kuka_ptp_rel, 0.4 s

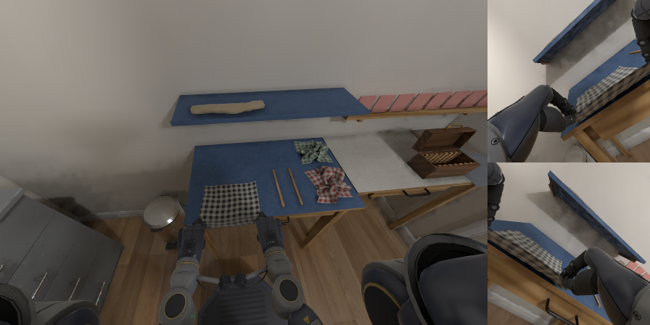R joints 1 -50 -27 120 -101 -21 86, 325 -86 860, 58 1 -81, 81 3 58, 0, tips 15 42 125, 25 51 126, 7 52 126, -10 43 56, -22 41 51. L joints -4 -51 -19 122 -101 -18 90, 324 116 859, 58 0 -81, -81 3 -58, 0, tips 15 -42 125, 24 -51 126, 8 -52 126, -10 -43 56, -22 -42 51. Torso joints 584. Base. Head -6 49. Camera 108 -8 1443, 66 -7 -75, -10 -100 0

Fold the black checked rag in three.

R: PTP_REL {A1 5.19, A2 3.65, A3 -3.99, A4 5.06, A5 38.87, A6 -4.55, A7 -41.02}
L: PTP_REL {A1 0.42, A2 5.47, A3 -1.24, A4 5.55, A5 45.75, A6 -7.21, A7 -45.44}
